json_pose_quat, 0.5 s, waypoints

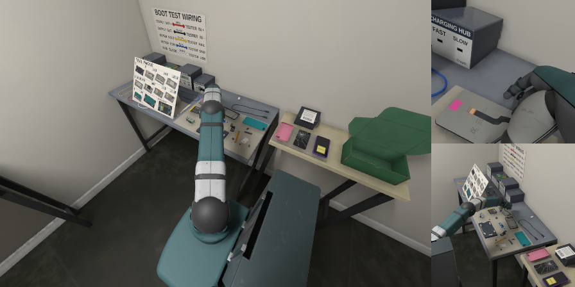R 501 -688 882, 43 1 -90, 1 -100 0, 59, tips 15 -4 124, 15 97 125, 6 44 74. Base. Head -59 50. Camera -21 107 1540, 33 -55 -77, -86 -51 0
{"arm": {"position": [0.501, -0.688, 0.882], "rotation": [0.001, -0.976, -0.007, -0.219], "gripper": 0.059, "thumb": [0.015, -0.004, 0.124], "index": [0.015, 0.097, 0.125], "middle": [0.006, 0.044, 0.074]}, "base": [0.000, 0.000, 0.000], "head": [-1.035, 0.874]}

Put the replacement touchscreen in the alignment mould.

{"arm": {"position": [0.501, -0.687, 0.868], "rotation": [0.000, -0.976, -0.011, -0.216], "thumb": [0.016, -0.004, 0.124], "middle": [0.006, 0.044, 0.075]}, "head": [-1.033, 0.875]}
